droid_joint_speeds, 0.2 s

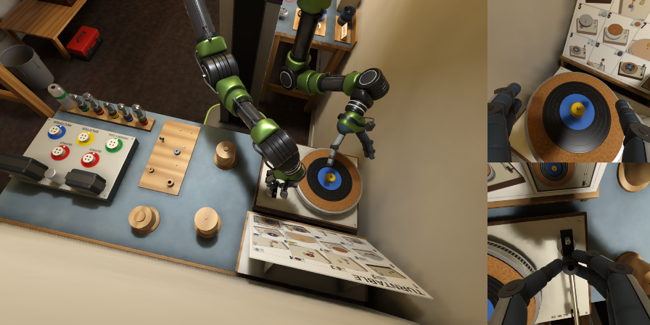R joints -39 48 58 25 -82 132, 588 239 160, 3 -9 -100, -3 -100 9, 11, tips 0 -15 144, 12 13 146, -12 13 146. L joints 48 -2 135 56 -97 74, 471 453 236, 70 31 -64, 41 -91 0, 126, tips 0 74 146, 12 -72 147, -12 -73 147. Torso joints 612. Base. Camera 862 110 889, -41 0 -91, -19 98 9

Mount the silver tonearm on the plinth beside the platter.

[0.00, 0.01, -0.03, 0.00, 0.02, -0.01, 1.00, 0.000, 0.000, 0.000, 0.000, 0.000, 0.000, 0.000, 0.000, 0.000, 0.01, 0.00, -0.01, 0.00, 0.00, 0.00, 0.00, 0.000, 0.000, 0.000, 0.000, 0.000, 0.000, 0.000, 0.000, 0.000, 0.000, 0.000, 0.000, 0.00]
